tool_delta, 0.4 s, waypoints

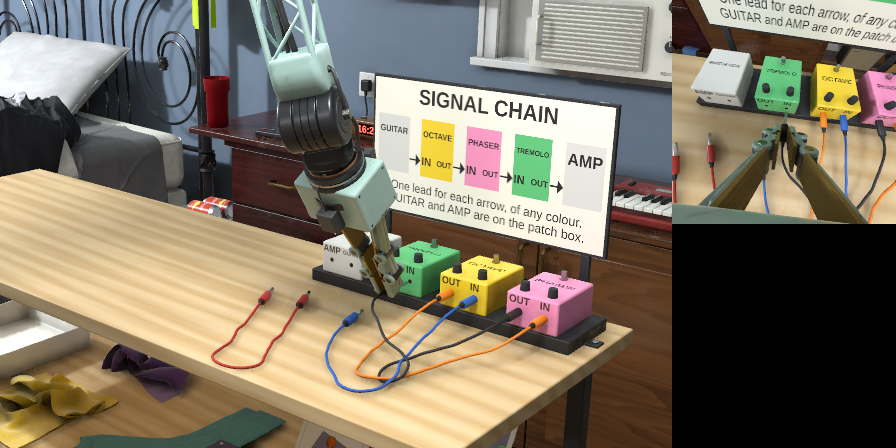R 87 570 1561, 34 85 41, 77 0 -64, 12. Camera 640, 0 29 96, 100 -1 0

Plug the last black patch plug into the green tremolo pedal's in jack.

R514500508500500500488
